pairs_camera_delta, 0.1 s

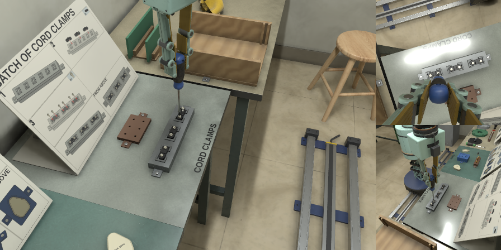R -28 -154 870, 0 70 71, -66 54 -53, 32. Camera 726, 0 -70 -71

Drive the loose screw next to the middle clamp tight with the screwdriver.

position x=-1 y=-2 z=-4 rotation rx=+0.0 ry=-12.3 rz=-12.5 grip=-32
